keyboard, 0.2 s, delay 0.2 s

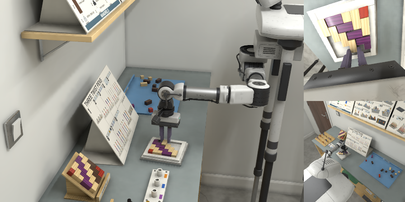R 65 877 1482, 1 100 0, -96 1 27, 18. Base. Camera 1780, 0 43 90, 100 -1 0

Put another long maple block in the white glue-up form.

> x18
